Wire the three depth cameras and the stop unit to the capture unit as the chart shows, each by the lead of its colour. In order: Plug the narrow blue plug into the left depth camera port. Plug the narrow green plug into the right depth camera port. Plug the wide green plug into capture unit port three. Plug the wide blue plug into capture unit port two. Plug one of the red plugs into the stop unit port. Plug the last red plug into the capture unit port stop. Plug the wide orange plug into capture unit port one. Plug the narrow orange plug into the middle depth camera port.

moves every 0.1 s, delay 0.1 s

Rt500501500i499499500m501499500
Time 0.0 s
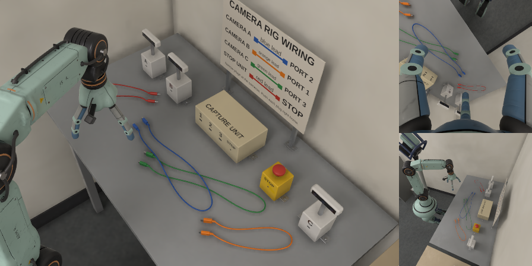C550 R436713434499600501415499553142t500418647i571541647m429541647e405645353

Rt500503500i495497501m505497501
Rt500521506i479488506m521488506
Rt500531507i479488505m521488505
Rt500531506i479488504m521488504
Rt500535500i479488501m521488501
Rt500537494i479488500m521488500
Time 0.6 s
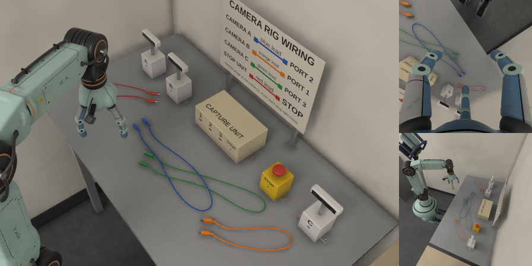C550 R436713434499600501415499553097t500446653i550529652m450529652e405645353

Rt500537489i479488498m521488498
Rt500535484i480489497m520489497
Rt500532479i482490496m518490496
Rt500528475i484491496m516491496
Rt500523477i489493497m511493497
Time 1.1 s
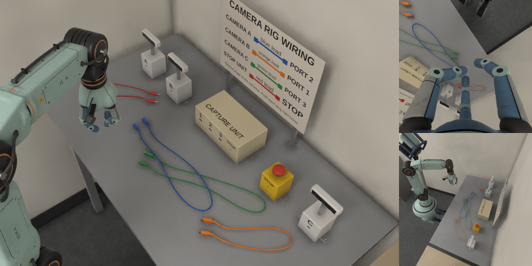C550 R436713434499600501415499553017t500500638i521512650m479512650e405645353

Rt500518479
Rt500512482i497498499m503498499
Rt500506486 B500501499
Rt500502493 B501505496
Rt500500496 B503509492
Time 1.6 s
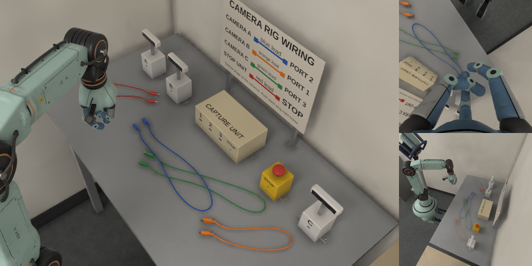C550 R436713434499600501415499553019t500528605i511506647m489506647e405645353

B504514488
B505519484
B506523480
Rt500500501 B507526477
B507529475
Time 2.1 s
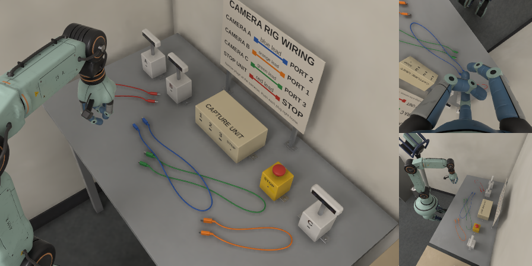C550 R434713439499600501418499557019t500528601i511506647m489506647e399645359

B508532472
B509533470
B510535468
Rt500500499 B510536468
Rt500500498 B511537468
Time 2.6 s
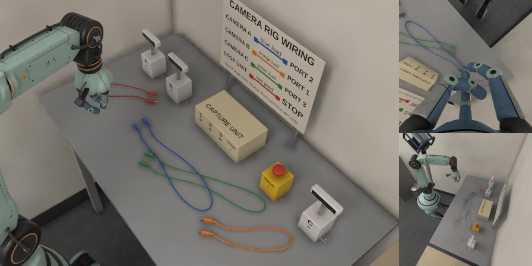C550 R431713449499600501425499566019t500528603i511506647m489506647e388645373

B510537468
B510536469
Rt500500501 B509534470
B509532472
Rt500500502 B508530473
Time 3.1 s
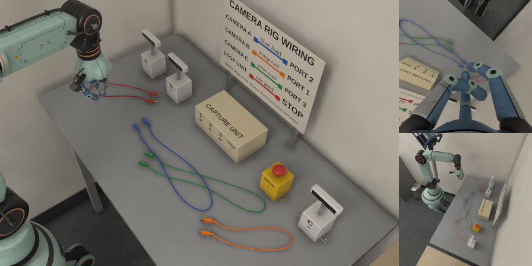C550 R428713461499600501433499574019t500528601i511506647m489506647e377645391

B507527476
B506523479
B505520483
Rt500500499 B504516486
Rt500500498 B503511490
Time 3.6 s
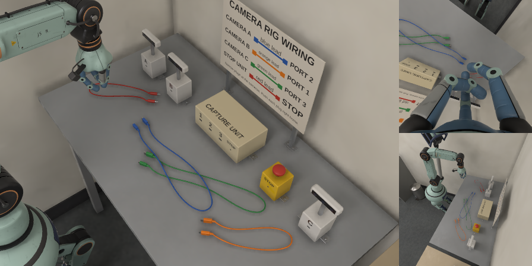C550 R428713468499600501440499580019t500528603i511506647m489506647e371645404

B502506494
hold
hold
Rt500500501
Rt500500502
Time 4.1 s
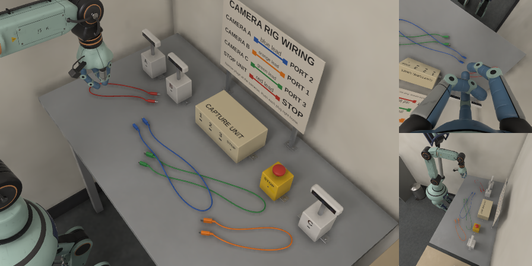C550 R428713471499600501442499581019t500528601i511506647m489506647e369645407

hold
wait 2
Rt500500499
Rt500500498
hold
R500501500500502501500
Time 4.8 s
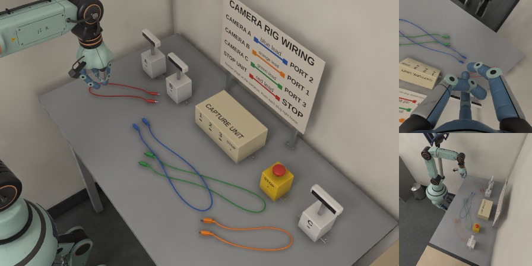C550 R428713471499600501442499581019t500528602i511506647m489506647e369645407

R501505501500510503500
R503509502501518504500t500500501
R505513503501524506500t500500502
R505515503501527507500
R505517504501527507500
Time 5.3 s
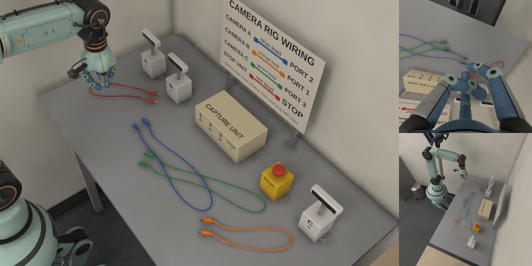C550 R429716472493600503463495593019t500528602i511506647m489506647e372645410

R505519504502528507500
R506520503502528507500t500500499
R506521504501528507500t500500498
R506521505501527507500
R506522504501527507500
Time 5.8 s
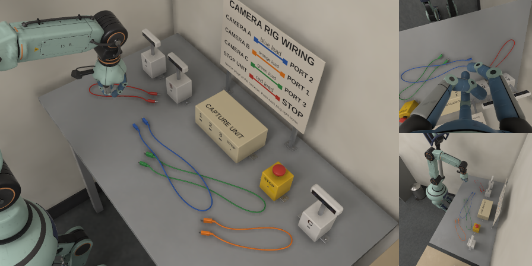C550 R432727474483598511517492598019t500528602i511506647m489506647e377646414

R506523504502528507500
R505523505502528507500t500500501
R505522505502527507500t500500502
R506524505501528507500
R506524505501528507500
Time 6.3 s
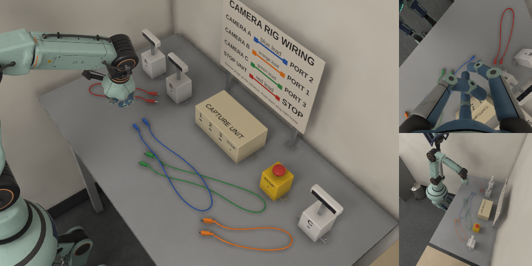C550 R435739477478595524565496576019t500528602i511506647m489506647e382648417

R505523505501527506500
R504524505502528507500t500500499
R505523505502528507500t500500498
R505524505501528507500
R504524505501527506500
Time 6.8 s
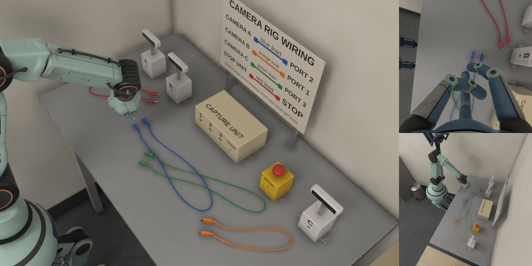C550 R438752481481591537595506532019t500528602i511506647m489506647e387650420

R504523505501527506500
R504523506501528507500t500500501
R503523506502528507500t500500502
R503523506502528506500
R503522506501527506500
